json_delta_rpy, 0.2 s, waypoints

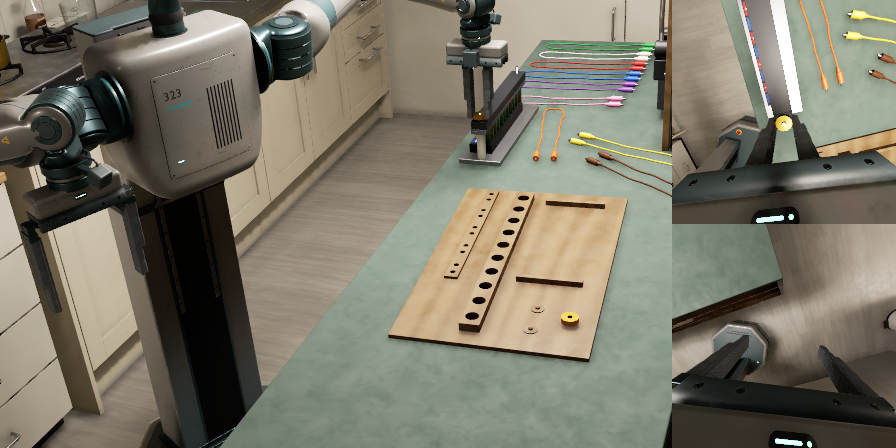R 456 -392 268, 0 0 -100, 0 -100 0, 128. L 197 657 126, 0 0 -100, 92 40 0, 29. Base. Camera 1668 -799 960, -73 50 -47, 61 78 -11

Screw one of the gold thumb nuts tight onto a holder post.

{"right": {"position": {"x": -0.2, "y": 0.2, "z": 0.2}}, "left": {"position": {"x": -1.1, "y": 0.2, "z": -0.7}, "rotation": {"roll": 0.0, "pitch": 0.0, "yaw": -39.0}, "grip": 0.00}}
